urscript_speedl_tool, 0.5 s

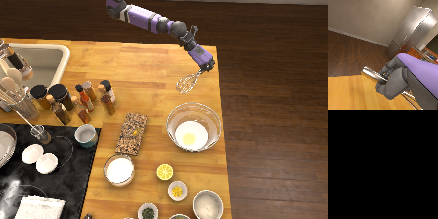R 206 834 792, 27 96 1, 72 -19 -67, 18, tips 15 28 122, 24 62 123, 6 60 123, -8 28 65, -17 31 57. Camera 933, 0 84 55, 100 1 0

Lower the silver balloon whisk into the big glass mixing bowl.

speedl(in_tool([-0.048, 0.182, -0.107, -0.02, 0.16, 0.26]), a=5)
rq_move(247)
set_thumb([0.000, 0.000, 0.000])
set_index([0.000, 0.000, 0.000])
set_middle([0.000, 0.000, 0.000])
set_ring([0.000, 0.000, 0.000])
set_little([0.000, 0.000, 0.000])
